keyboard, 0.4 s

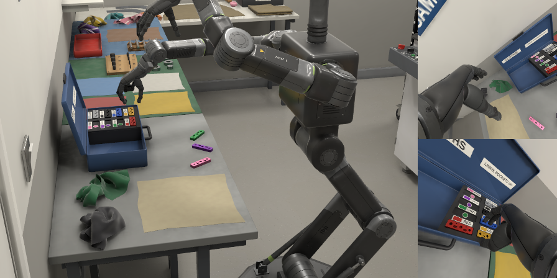R -314 823 2051, 0 100 0, -100 0 -1, 40, tips 15 19 124, 24 74 125, 6 75 125, -10 40 66, -21 39 59. L -161 471 1728, 0 100 0, 98 0 20, 96, tips 15 12 123, 21 -106 124, 4 -106 125, -13 -107 122, -28 -104 102. Base. Camera 1808, 0 44 90, 100 1 0

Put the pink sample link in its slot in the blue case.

R> d55 f2 s62 e11 x1
